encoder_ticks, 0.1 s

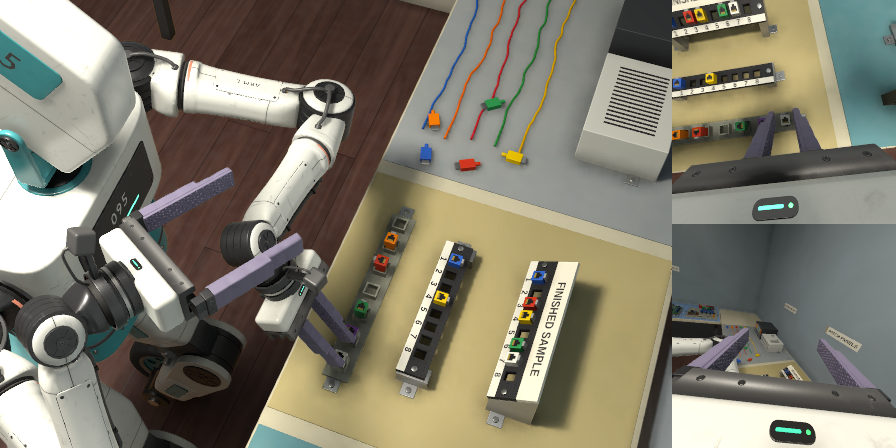R joints 74 31 -9 131 -102 81 21, 391 -60 473, 57 82 -7, 82 -55 14, 128. L joints 81 14 -80 112 -126 100 86, 467 -6 66, 50 -3 -87, -8 -100 0, 33. Torso joints 279. Camera 674 -593 1329, -18 53 -83, 95 30 -2
2889,2406,1941,3544,887,2972,2288,128,2966,2212,1139,3324,614,3190,3030,33,279

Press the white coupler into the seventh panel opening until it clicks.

2889,2406,1941,3544,887,2972,2288,128,2949,2214,1121,3323,592,3175,3035,33,279
